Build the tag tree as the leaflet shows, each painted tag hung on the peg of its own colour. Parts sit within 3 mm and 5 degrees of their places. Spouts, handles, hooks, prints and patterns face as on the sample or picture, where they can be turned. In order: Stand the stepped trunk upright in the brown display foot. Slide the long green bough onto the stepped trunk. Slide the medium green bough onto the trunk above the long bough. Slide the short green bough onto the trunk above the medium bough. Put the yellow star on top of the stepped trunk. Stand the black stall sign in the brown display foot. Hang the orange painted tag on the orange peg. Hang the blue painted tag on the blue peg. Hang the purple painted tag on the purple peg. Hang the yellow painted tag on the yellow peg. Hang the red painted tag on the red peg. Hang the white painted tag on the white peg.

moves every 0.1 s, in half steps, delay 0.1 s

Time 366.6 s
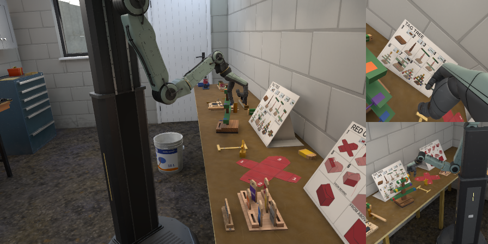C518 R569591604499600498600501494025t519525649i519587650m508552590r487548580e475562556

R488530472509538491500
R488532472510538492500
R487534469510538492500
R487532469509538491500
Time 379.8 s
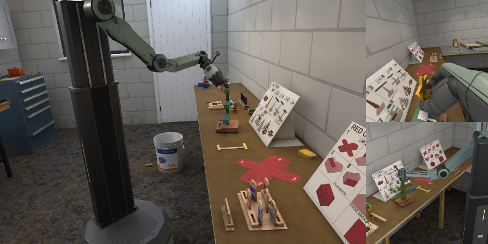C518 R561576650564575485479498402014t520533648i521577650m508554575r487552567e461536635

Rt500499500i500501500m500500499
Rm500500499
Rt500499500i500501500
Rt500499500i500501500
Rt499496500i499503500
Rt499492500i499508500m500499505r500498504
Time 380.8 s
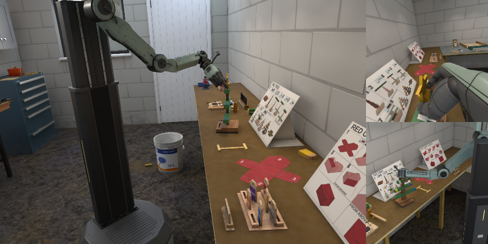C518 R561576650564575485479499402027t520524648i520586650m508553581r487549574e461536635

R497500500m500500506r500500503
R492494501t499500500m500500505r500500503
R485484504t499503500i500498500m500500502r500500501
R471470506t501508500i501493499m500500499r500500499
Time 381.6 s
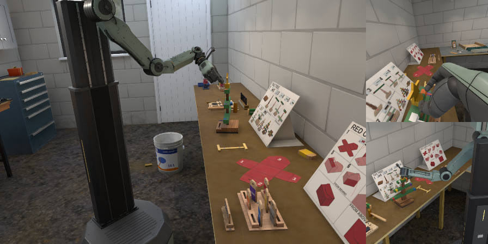C518 R552569650564575486479499402016t520531648i520579649m508552587r487548577e454542633

R470498408500496500500
R473506396
R477510393500500497500
R480514396500498497500
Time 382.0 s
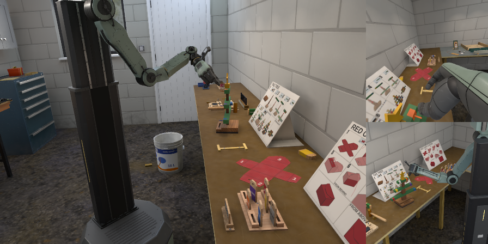C518 R545568631565575489482500402025t519525648i520587650m508552590r487548580e444553619

R480516396
R483516395
R485516396
R485518396498500499500
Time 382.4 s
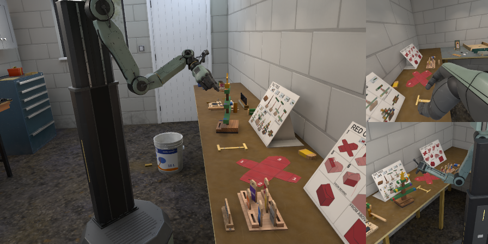C518 R541571607566575490484501401025t519525648i520587650m508552590r487548580e435561605

R485518396
R486516395500498500500
R486516395
R488516396
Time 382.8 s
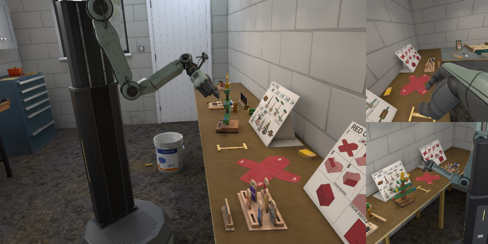C518 R538575584566575491485501401025t519525648i520587650m508552590r487548580e425564596

R488514396498500499500
R488514396
R489514394
R489514394498500499500
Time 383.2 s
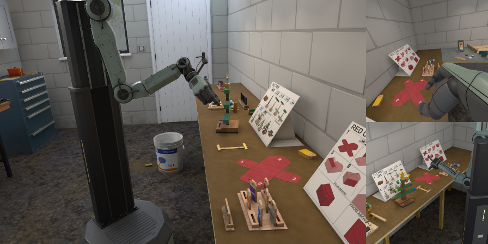C518 R536579561566575492486501401025t519525648i520587650m508552590r487548580e418566590

R489514394
R487514393500500500500
R489512394500498500500
R489510394
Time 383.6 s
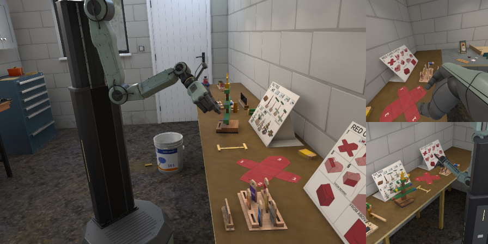C518 R533582538566575492487501401025t519525648i520587650m508552590r487548580e415566587

R489508394
R487508393498498499500
R487508393
R487506393499498502500
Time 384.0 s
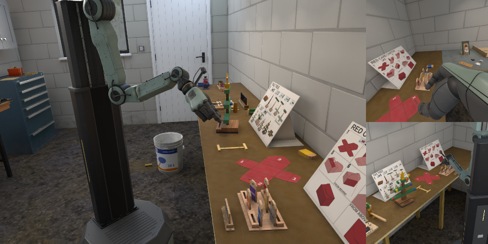C518 R531584515566574494489501401026t519525648i520587650m508552590r487548580e417566583

R488504392499498502500
R487504393498498499500
R487504393498498499500
R486504392500498500500
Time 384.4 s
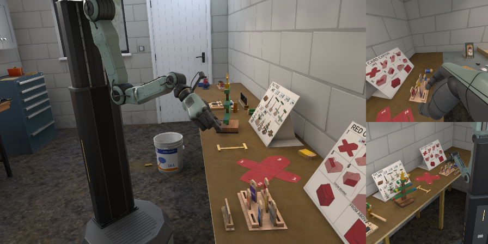C518 R528585491567574495492501400026t519525648i520587650m508552590r487548580e422564575

R484502394500496500500
R483502392499496502500
R483502392499496502500
R483504392
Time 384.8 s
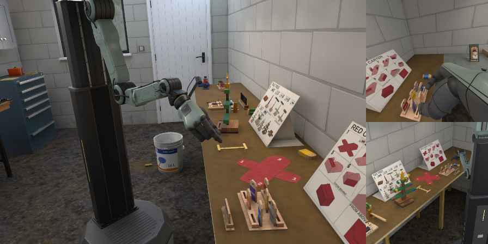C518 R524586468567575497495501400026t519525648i520587650m508552590r487548580e427561563

R482504394498498499500
R482504404498498499500
R484504418500498500500
R488504438500498500500
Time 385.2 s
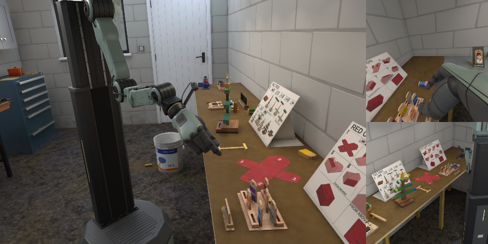C518 R520587446567574499498501400026t519525648i520587650m508552590r487548580e431554548

R492502460
R497502480499500502500
R499500494499500502500
R501498498
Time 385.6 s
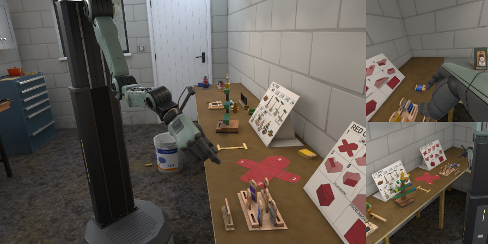C518 R518588436567574500499501400026t519525648i520587650m508552590r487548580e433550540

hold
hold
hold
hold
R502500501
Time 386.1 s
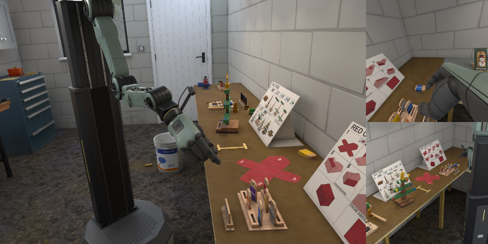C518 R518587436567574500499500400026t519525648i520587650m508552590r487548580e433550540

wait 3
R500504500
R500512500e500512500
R500524500e500526500
R500536500e500538500
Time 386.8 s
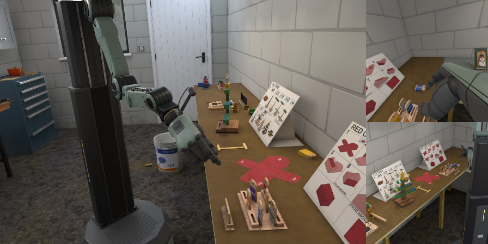C518 R518589436567574500499500400026t519525648i520587650m508552590r487548580e433551540

R500544500e500542500
R500554500e500542500
R500548500e500540500
R500540500e500540500
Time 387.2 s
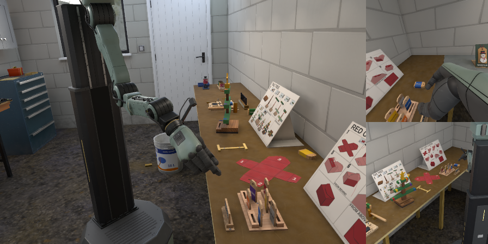C518 R519599436567574500499500400026t519525648i520587650m508552590r487548580e433559540

R500538500e500540500
R500540500e500540500
R500538500e500540500
R500538500e500540500
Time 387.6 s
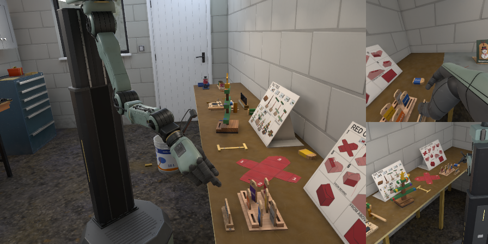C518 R519608436567574500499500400026t519525648i520587650m508552590r487548580e433568540

R500538500e500540500
R500540500e500540500
R500540500e500540500
R500540500e500540500
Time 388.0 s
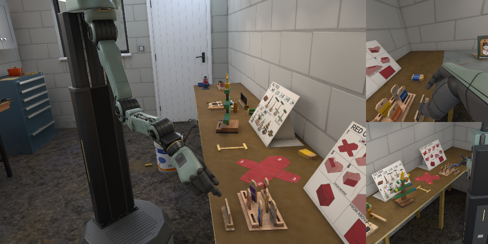C518 R519616436567574500499500400026t519525648i520587650m508552590r487548580e433577540

R500540500e500540500
R500538500e500540500
R500530500e500540500
R500518500e500532500
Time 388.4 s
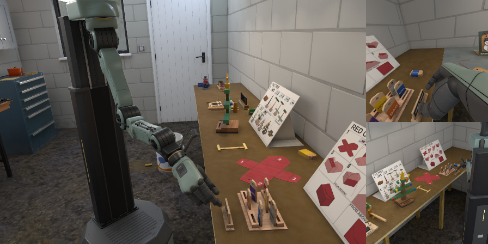C518 R519625436567574500499500400026t519525648i520587650m508552590r487548580e433586540

hold
hold
hold
hold
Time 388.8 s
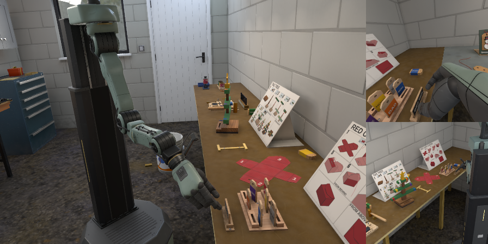C518 R519627436567574500499500400026t519525648i520587650m508552590r487548580e433590540

hold
R499500502t500496501i500504500
Rt500493501i500508500
Rt500490500i500510500
Rt500489500i499511500
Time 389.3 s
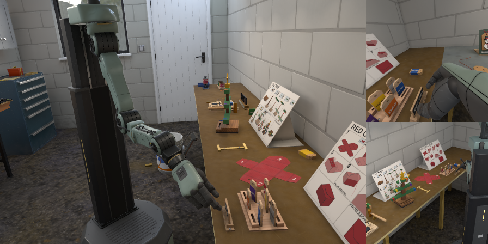C518 R518627436567574500499500400033t519520649i520592650m508552590r487548580e433590540

Rt500488500i500511500
Rt500488500i500511500
Rt500488500i500511500
Rt500490500i500509500
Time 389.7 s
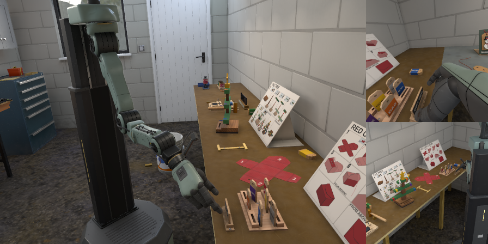C518 R518627436567574500499500400054t519506649i519606650m508552590r487548580e433590540

hold
R503502500t501500500i500501500
R508508499t500502500
R516518499
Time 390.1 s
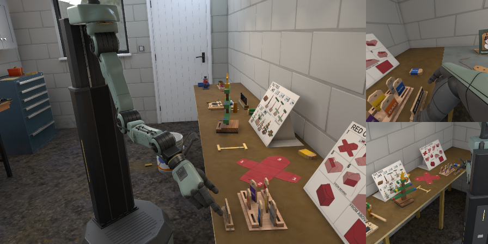C518 R519628436567574500499500400064t519499649i519613650m508552590r487548580e433590540

R527532500
R534540500
R529532501
R517520500
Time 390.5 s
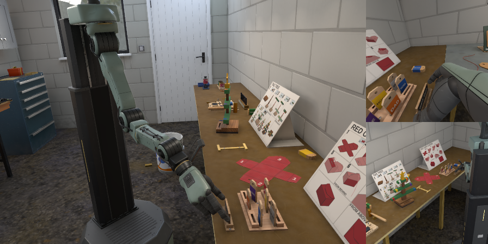C518 R525635436567574500499500400063t519501649i519612650m508552590r487548580e436588538

R507510500
hold
hold
hold
Rt500503500i500497500
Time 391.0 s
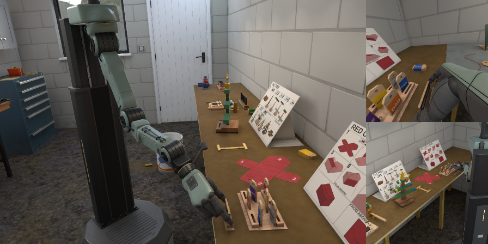C518 R526637435567574500499500400063t519501649i519612650m508552590r487548580e438586537

hold
Ri500497500
Rt500503500i500497500
Ri500497500
Rt500503500i500497500
Ri500497500
Rt500503500i500497500
Ri500497500
Rt500502500i500498500
Rt501507500i501492500m500500497r500500497
Rt500514500i501486500m500499496r500500496
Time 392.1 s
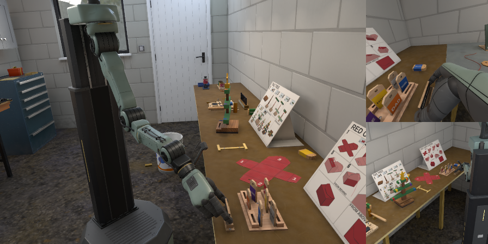C518 R526637435567574500499500400053t519507649i519605650m508552590r487548580e438586537

Ri501486500
Rt500516499i501484499m500500496r500500496
R500494500t501516499m500500496
R500486500m500500496r500500497
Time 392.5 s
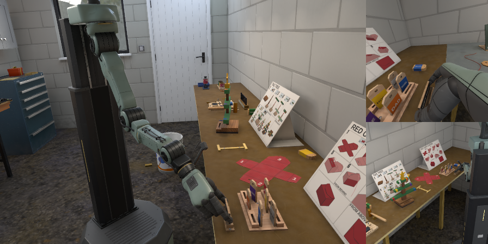C518 R526637435567574500499500400051t519508649i519604650m508552585r487548575e438586537

R500478500i501485500m500500496r500501497
R500474500
R500476500m500500496r500501497
R500484500
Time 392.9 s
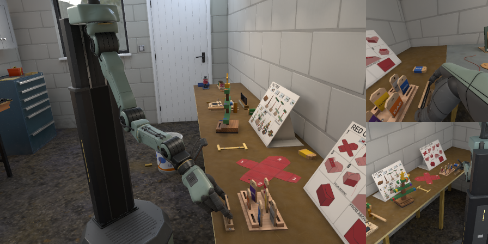C518 R526632435567575499499500400051t520508649i519604650m508552580r487549571e438587538

Rm500501497r500501497
R500498500
hold
Rm500501499r500502499
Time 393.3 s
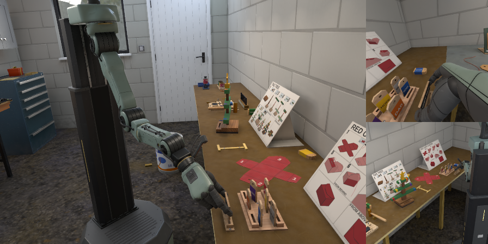C518 R526630435567575500499500400051t520508649i519604650m508553577r487550568e438587538

R499498502
R495490507
R490480515
R482466529
R477454543500502500500
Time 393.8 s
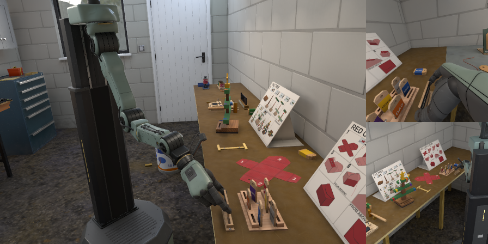C518 R525628437567574499499500400052t520508649i519604650m508554576r487552567e436588539

R474450558500504500500
R473450569
R472452581500502500500
R476454590500502500500
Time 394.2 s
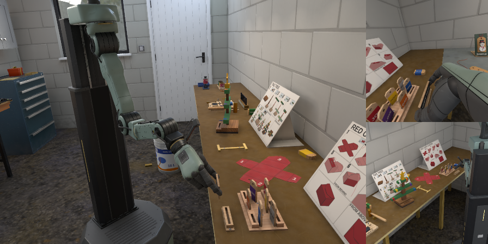C518 R519617449567574498497500400052t520508649i519604650m508554576r487552567e431595550

R479462600502502501500
R481468604502502501500
R487476606501502498500
R490480608501502498500
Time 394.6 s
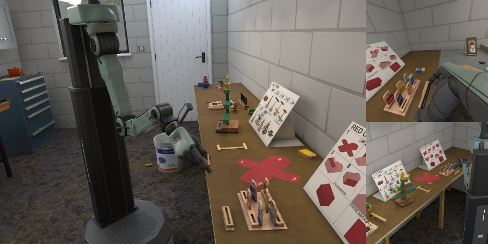C518 R514609470566575496494499400052t520508649i519604650m508554576r487552567e424602564

R493486607502502501500
R494490609502502501500
R498494611
R499496612502502501500
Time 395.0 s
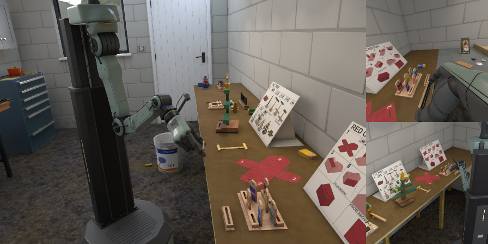C518 R512605493566575494491499400052t520508649i519604650m508554576r487552567e416606578

R501500610
R504502608503502500500
R506506609
R506508609500500500500
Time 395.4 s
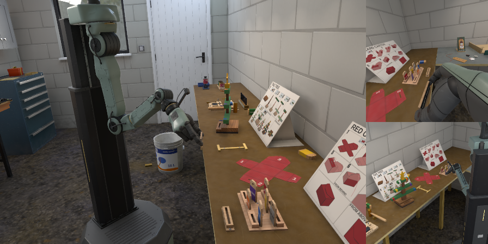C518 R512604517566575492489500401052t520508649i519604650m508554576r487552567e408607587

R509510609500500500500
R511510606502502501500
R512512604
R512514604503500500500
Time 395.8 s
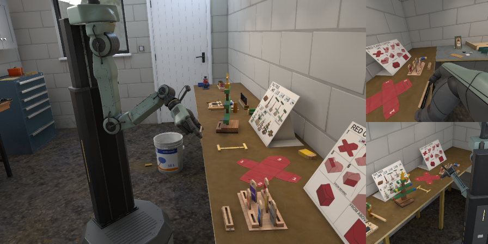C518 R513606540566575491486499401052t520508649i519604650m508554576r487552567e401607589

R514514605503500500500
R517516608502502501500
R519518609
R522518608502500501500
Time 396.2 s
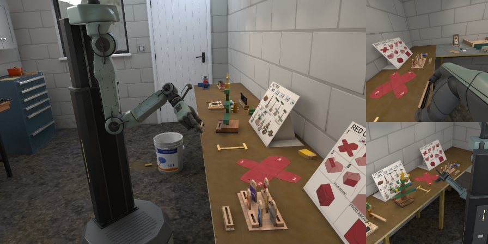C518 R515609563566575489484500401052t520508649i519604650m508554576r487552567e403607588

R523520607502500501500
R524520608502502501500
R527520607
R529520608502500501500
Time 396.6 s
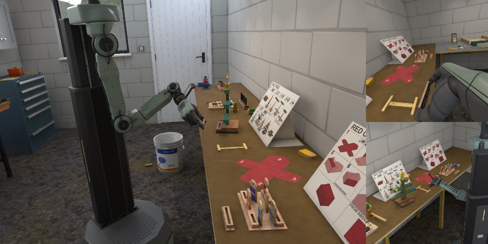C518 R520613586566575488482500402052t520508649i519604650m508554576r487552567e412607592

R530522607502502501500
R531522605
R535522603502502501500
R538522603
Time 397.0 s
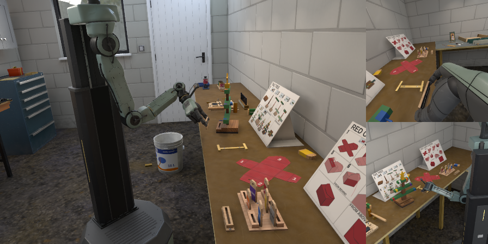C518 R526617609565575487480500402052t520508649i519604650m508554576r487552567e423604602

R541522602502500501500
R543522599
R545522593
R547520587
